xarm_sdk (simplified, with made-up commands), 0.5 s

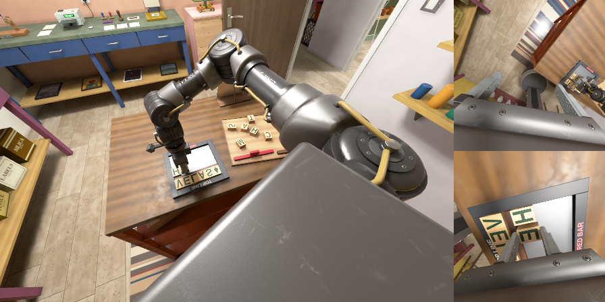R 488 -174 909, 0 0 -100, 94 -34 0, 42. L 584 238 1314, 1 0 -100, 0 -100 0, 110. Base. Head -43 53. Camera 88 -51 1491, 45 -41 -79, -68 -73 -1
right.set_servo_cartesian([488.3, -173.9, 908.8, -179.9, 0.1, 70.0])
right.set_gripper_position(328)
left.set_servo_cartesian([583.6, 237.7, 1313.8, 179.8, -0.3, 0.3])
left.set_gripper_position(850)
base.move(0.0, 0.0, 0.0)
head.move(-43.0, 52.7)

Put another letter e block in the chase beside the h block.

right.set_servo_cartesian([486.1, -167.5, 895.7, -180.0, 0.1, 70.0])
right.set_gripper_position(268)
left.set_servo_cartesian([583.4, 237.7, 1313.9, 179.8, -0.3, 0.3])
base.move(0.0, -0.1, 0.0)
